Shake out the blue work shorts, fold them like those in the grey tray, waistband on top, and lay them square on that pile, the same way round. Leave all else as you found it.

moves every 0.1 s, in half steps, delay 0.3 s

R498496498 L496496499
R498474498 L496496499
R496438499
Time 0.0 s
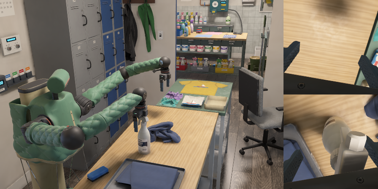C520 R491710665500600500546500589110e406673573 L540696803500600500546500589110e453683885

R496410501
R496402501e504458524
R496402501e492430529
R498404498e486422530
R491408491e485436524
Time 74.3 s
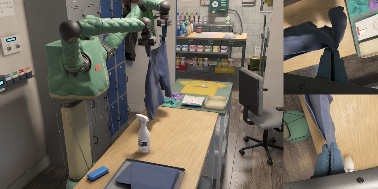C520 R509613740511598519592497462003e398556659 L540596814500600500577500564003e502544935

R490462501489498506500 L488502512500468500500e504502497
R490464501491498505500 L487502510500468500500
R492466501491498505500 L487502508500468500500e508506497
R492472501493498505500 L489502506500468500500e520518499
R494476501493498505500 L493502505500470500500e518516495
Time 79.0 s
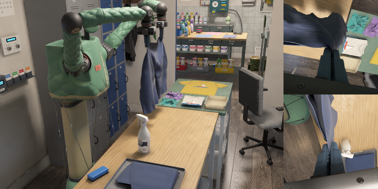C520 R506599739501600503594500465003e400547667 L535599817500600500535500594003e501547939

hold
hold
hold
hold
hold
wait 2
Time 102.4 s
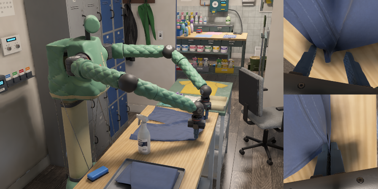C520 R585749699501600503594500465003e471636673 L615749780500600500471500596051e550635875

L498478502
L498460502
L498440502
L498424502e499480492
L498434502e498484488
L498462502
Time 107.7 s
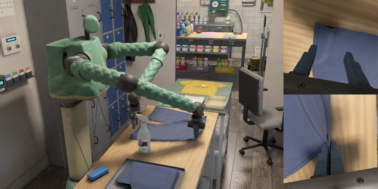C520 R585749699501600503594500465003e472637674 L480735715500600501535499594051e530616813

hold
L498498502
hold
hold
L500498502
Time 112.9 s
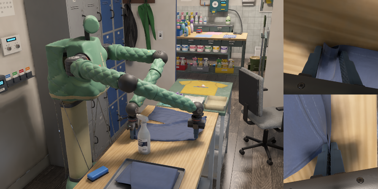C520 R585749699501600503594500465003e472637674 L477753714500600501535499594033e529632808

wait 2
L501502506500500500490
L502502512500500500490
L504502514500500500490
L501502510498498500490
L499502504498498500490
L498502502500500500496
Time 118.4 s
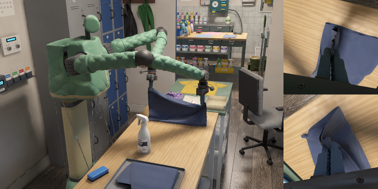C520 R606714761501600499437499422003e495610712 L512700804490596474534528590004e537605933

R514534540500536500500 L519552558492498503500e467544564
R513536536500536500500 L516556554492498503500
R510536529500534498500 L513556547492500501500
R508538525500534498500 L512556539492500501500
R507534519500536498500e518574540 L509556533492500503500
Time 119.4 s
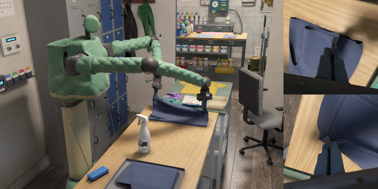C520 R613733779500600500403500476003e504627732 L521728831485590460531543585004e520627967

R500528502500536500500e507562535 L497542507494500501500e498538502
R498524502500536498500e504564526 L497540505494500503500e497546507
R498524500500536498500 L496536503494500503500e497538505
R498516498500534500500 L498528500e502526498
R498510498500522500500 L496516501498500500500e505516491
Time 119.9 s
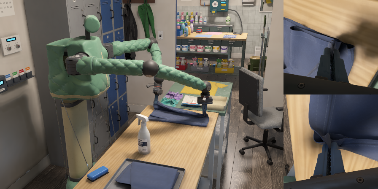C520 R615742782500600500400500507003e506634737 L522741834484588455531547582004e518634970

hold
R496498499 L496498499
hold
hold
hold
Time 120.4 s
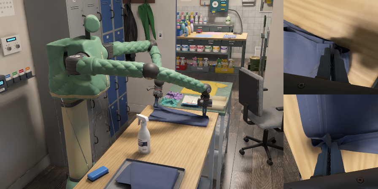C520 R615746782500600500403500526003e506638738 L522746835483587453530550581004e516640971

L497498496
L495496495
hold
hold
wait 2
R493482491 L492476487502500500500
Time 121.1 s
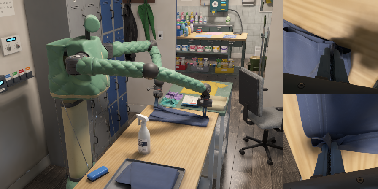C520 R615746782500600500403500526003e506638737 L522746834483587453530550581004e517640970

R489470483500498500500 L488456475504500499500
R488460475 L485444466506500497500
R488462473500496500500 L483446464506500497500
R488462475 L483448466506500499500e527476466
R487464478500496500500 L483448466506500499500
R488464475500496500500 L485448464506500497500
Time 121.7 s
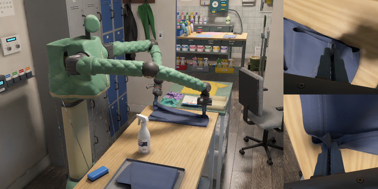C520 R614741779500600500403500525003e505634733 L521739830483588455530548582004e519638968

R488464473500496500500 L485450464506502497500
R486466474500496500500 L483452464506502499500
R486464474500494498500 L482452462506500499500
R486466474500494500500 L482452458506500497500e531470451
R486468472500494500500 L482456460506500497500e530470445
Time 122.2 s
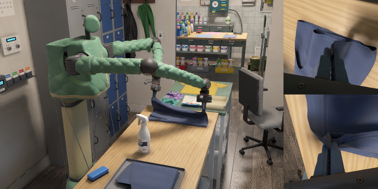C520 R611733773500600500402500521003e503627726 L518727821485590460531543585004e525631961

R488464471500494500500 L482454458508500497500e531472447
R486464472500494500500 L480454459508500497500e528476445
R485464470500492500500 L480452459510500497500e529470437
R485462470500492500500 L482452458510500497500
R485458468500490500500 L481450454510500497500
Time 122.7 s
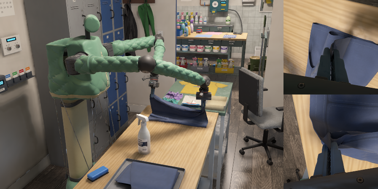C520 R609725766500600500401500516003e500620719 L514715811487593465532537587004e532624949

R483464466500490500500 L479454455510500497500
R483466466500490500500 L479456453510500497500
R485468464500490500500 L479460453510500497500e521466424
R485474466500490500500 L479468451508500497500
R485482466500490498500 L479476451508500497500
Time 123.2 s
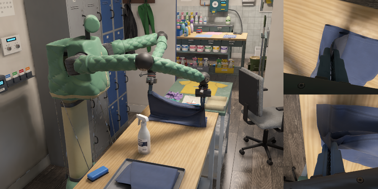C520 R605716758500600500400500508003e495614711 L510704800490596473533529590004e539614933

R485488464500490498500 L479486451508500497500
R482494462500490500500 L478494449508500497500
R482500458500490500500 L476502445506500497500e516496417
R481504456500488500500 L475506441506500497500e512496405
R481508456500488500500 L475510441506500497500
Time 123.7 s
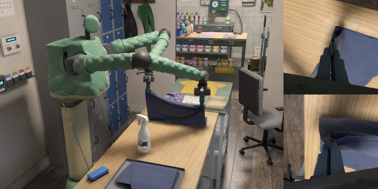C520 R602711749500600500400500499003e491611703 L505697788492598480534521592004e544606913

R479510457500490500500 L473514441506500497500
R482512460500492500500 L476516445504500497500
R485516464500494498500 L477520451
R488520473 L482528458502500500500
R489524477498498500500 L485534466e504526447
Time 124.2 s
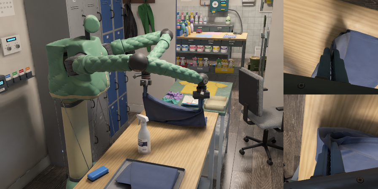C520 R598714739500600500401500490003e486611696 L500699773494599486534515593004e547604891

R489530483 L485544470
R492532487 L486548476
R495520493 L492534487
hold
hold
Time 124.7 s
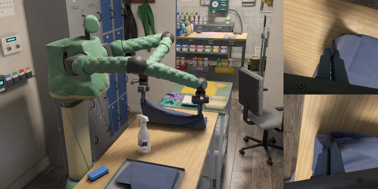C520 R595720731500600500401500487003e484615691 L496708762495599487534514593004e548608875

hold
R498496502
hold
L499498504
hold
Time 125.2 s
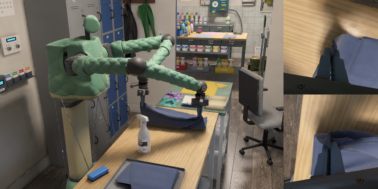C520 R595723730500600500401500487003e484616691 L495712760495599487534514593004e548612872

L499498504
hold
hold
hold
R501494510500502500500 L502474514
R505492519500504500500 L508452525
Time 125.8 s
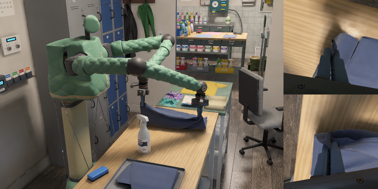C520 R595723730500600500401500487003e484616691 L495712761495599487534514593004e548612873

R506490527500504500500e525514533 L511444533498500500500e497476551
R506490529500504498500 L510452537e497480551
R508490527500506498500 L510460537498500500500e497488551
R508494525500506500500 L511468535498500500500e500496557
R510496527500506500500 L513476534e500504555
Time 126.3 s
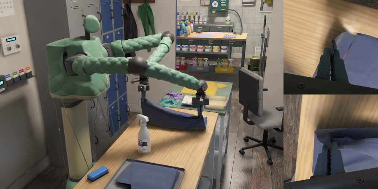C520 R596722733500600500401500489003e485616693 L497704765495599486534515593004e548608879

R510498529500508500500 L513484536498500502500e498506553
R508500529500508498500 L512494539496500503500
R509502531500508498500 L512502541
R509506535500508500500 L513510545496500501500
R509510535500508500500 L515514544494500501500
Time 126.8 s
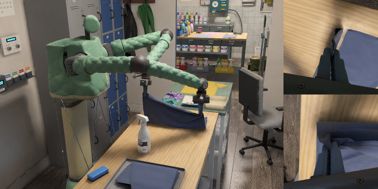C520 R599722740500600500400500496003e489616698 L501698774494599484534517592004e547604893

R511512533500508500500 L514518542494500503500
R511514533500508498500 L514522542494500503500e493530560
R510514529500510498500 L514522540
R508514529500508498500 L512522539494500501500
R506512527500508500500 L512524537494500501500
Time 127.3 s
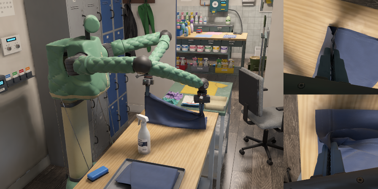C520 R602725749500600500400500503003e493618704 L505702786492598479534522591004e545609909

R506512525500508500500 L510526537494500503500
R508514525500508500500 L511526535494500503500
R508516525500506500500 L511528535494500503500e487530548
R507514523500506498500 L511530535494500501500e485530551
R507512523500506498500 L511528533494500501500e484530545
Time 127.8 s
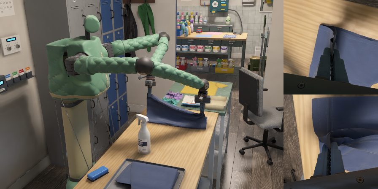C520 R605729757500600500401500510003e496621711 L509709796490596474534527590004e542615924

R505514521500506500500 L509530533494500503500e483534549
R507510521500506500500 L511528533494500503500e483528547
R505512523500506500500 L509530533494500501500e482530543
R505510523500506498500 L511528533494500501500e480528545
R507510519500506498500 L509532533494500503500e480530543
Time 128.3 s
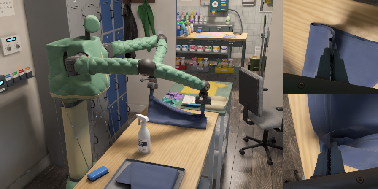C520 R608734763500600500401500515003e499625717 L512717805488594469533533588004e538622938

R507512519 L511532533494498503500e480526541
R505508519500504500500 L511530531494498501500e481522535
R505510519500504500500 L511530531494500501500
R505512519500504500500 L509532533494500503500
R505510521500504500500 L511530533494500503500
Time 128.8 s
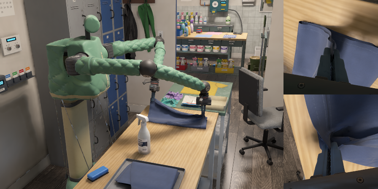C520 R610738769500600500402500519003e502629723 L516726814486592464532539587004e532628950

R505508519500504498500 L509530533494500501500
R505508519500504498500 L509530531494500501500
R505510519500504500500 L509530533494500501500
R505510519500504500500 L509530533494500503500e481514525
R505510519 L509530533494500503500
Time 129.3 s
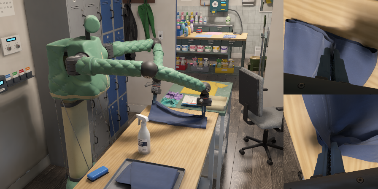C520 R612741775500600500403500523003e504633728 L519735823485590459531544584004e526634960

R507508519500502498500 L511530533
R505508519500504498500 L511530533496500501500
R505506518 L509528531494500501500
R502502512 L505516519
hold
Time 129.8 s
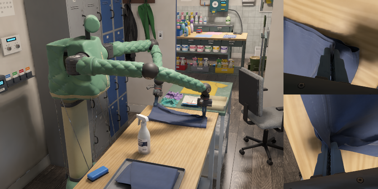C520 R614745780500600500403500525003e505637735 L522743832483588455530548582004e519638968

R496496499500500500500 L496498499
hold
hold
hold
L496496499
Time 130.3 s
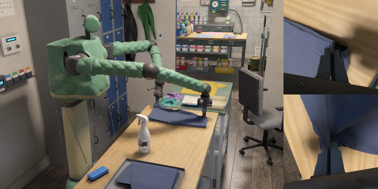C520 R615746782500600500404500526003e506639737 L524747835483587453530550581004e516640971

L495496497
hold
hold
hold
R498500498500500500540 L498498500500500500538
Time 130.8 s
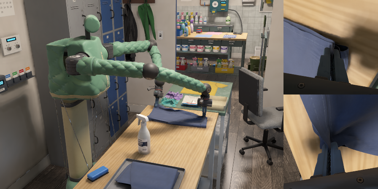C520 R615746782500600500404500526003e506639738 L524746835483587453530550581004e516640971

R498504498500500500540 L498498502
R500504498500500500540 L499498504
R503496495500500500540 L499496508
R509490495500500500523 L504490516
R511482492 L508482525
R511470492 L509468535e477486524
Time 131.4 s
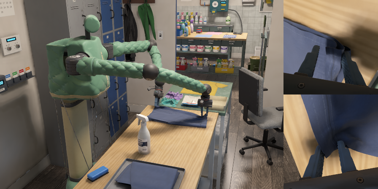C520 R616747782500600500404500526037e506640738 L524747836483587453530550581042e516640972

R507456495 L510456541
R500444498 L512442539
R494442499 L511442535
R493462497 L507460521
R497484496
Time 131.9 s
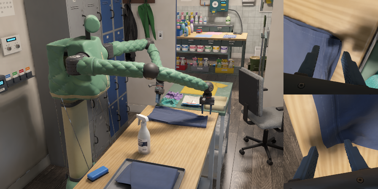C520 R619740781499600500404500526049e506639740 L527740844483586453530550581042e509637979

R498498498
hold
hold
hold
R488484488500502498515 L504484499505512495522
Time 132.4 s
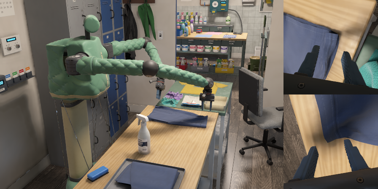C520 R619734781500600500404500526049e506634738 L529734848483587453530550581042e503635984

R484474474500504498500 L516474500511526492500
R485468464500506500500 L524470496513532490500
R485472464 L524472498513532490500e535480464
R483476466502504500500 L524472500512532488500e533480467
R483482464500504500500 L522470501511532490500e533480465
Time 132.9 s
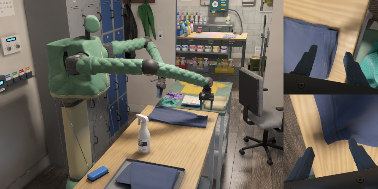C520 R617731778500600500404500528064e505631734 L531731848481589459541545579061e505634982

R482486460500506500500 L522470501513532490500
R480492461500506500500 L524470500512532488500
R479496457500506500500 L524472500512532488500
R482496460500504500500 L524470498513532490500
R488498473500504500500 L526470500513532490500
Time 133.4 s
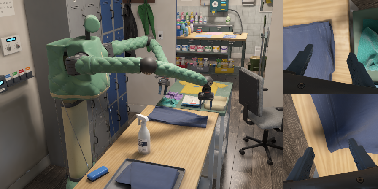C520 R614728769500600500405500532064e502626726 L538724848480595474566533568064e512628976

R493498491 L526472500511532490500
R496496499 L526476500509532491500e526480468
Re512522525 L530478498506534489500
L531482493504534489500
L533484493503534492500
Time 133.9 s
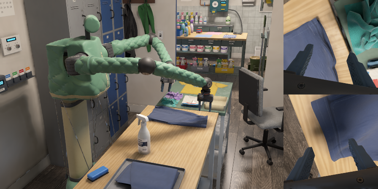C520 R611728762500600500406500535064e500624719 L545718849483598489585520548064e517624970

L535486491501536492500
L535488491501534492500
L533488493501534492500
L533486493501534492500
L535484493499534492500e520492469
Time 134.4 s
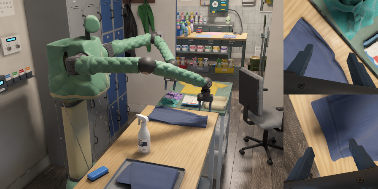C520 R611728762500600500406500535064e500623719 L554714847489599496597512520064e522620964

L535484491501534494500
L535486491501534492500
L533488491501534492500
L533486493501534492500
L533486493501534492500
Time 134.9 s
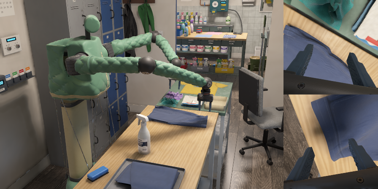C520 R611728762500600500406500535064e500623719 L564711845494600499599506489064e524617960

L519490495499522496500
L506494497500508498500
L498496498
hold
hold
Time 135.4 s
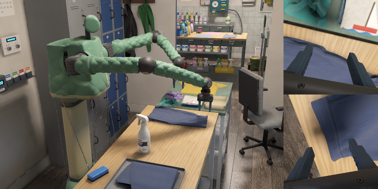C520 R611728762500600500406500535064e500623719 L572709844499600500594501465064e526617957

hold
R495496497
R495496495
hold
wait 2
R467484485 L510502470500500500497e528500455
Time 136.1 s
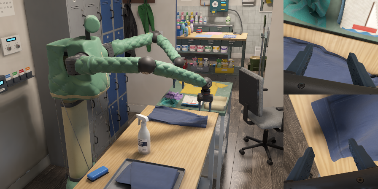C520 R611728762500600500406500535064e500623719 L572709844500600500594500465064e526617957

R441474470 L524506442e544498427
R427466456 L529508423502500502500
R425470457 L529508423
R425466461 L532508427500500502500
R428466464 L530508431
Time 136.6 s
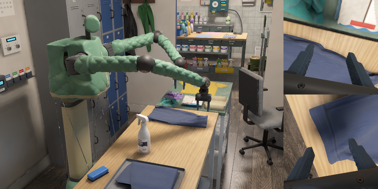C520 R605725759500600500407500536064e496618712 L575710839500600500594500465061e530615950

R428466466 L530510433e538514414
R428468464 L530508431500500500500
R426472464 L530508429
R424476463 L530510427500500502500
R422482465 L530508427
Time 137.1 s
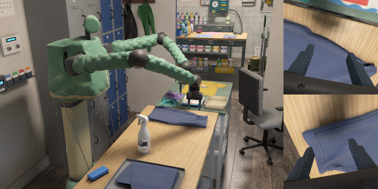C520 R587718749500600500406500535064e485605696 L583713820498600501594503465061e540617932

R421488469e464486463 L530508427e524522405
R419492472 L530508429500500500500e522520404
R419490472 L530508429
R417492472e453524442 L530508429500500502500
R417494474e451532441 L530512431
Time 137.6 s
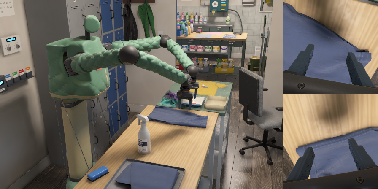C520 R568713740500600500406500535064e472596682 L592716802496600501594504465061e546620912

R417496470e450524447 L532518431
R421492471e451508457 L531524435
R419492474e446530447 L529532439
R424492475e446538447 L531532439
R449494485 L529534439
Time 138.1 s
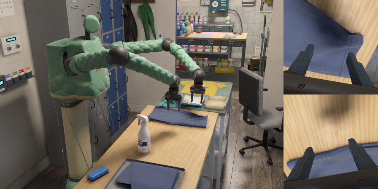C520 R548712733500600500406500535064e457595668 L601720783494600502594506465061e550625892

R479496495 L528536443
L521552465
L510562486e491556443
L502544500
L499510504500500498500
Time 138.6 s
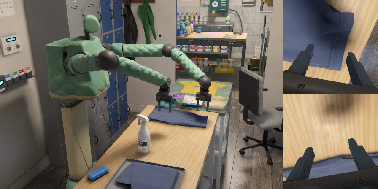C520 R533711727500600500406500535064e444598657 L608729767494600502594506465061e550634872

hold
hold
hold
L500498502
R503498504 L503498504
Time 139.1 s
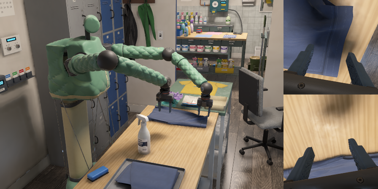C520 R534711727500600500406500535064e444597657 L610738765495600502594506465061e549639867

R503498508 L503498506
hold
hold
hold
L498510502
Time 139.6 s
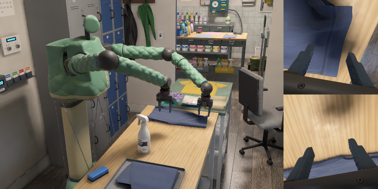C520 R534711727500600500406500535064e445598658 L610738765495600502594506465061e549639867

R498498502 L498524502
L499534504
L498532502
L498532502
L496528503
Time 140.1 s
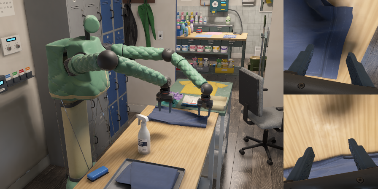C520 R534711728500600500406500535064e445598658 L611741765495600502594505465061e549641866

L496516503
L498504502
L498496502
hold
L498496502
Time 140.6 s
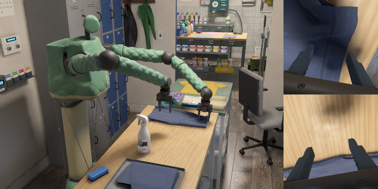C520 R534711728500600500406500535064e445598658 L610749766495600502594506465061e549646865

L498500502e495518468
L498504502e494520471
L498504502e494522471
L498504502
L498504502
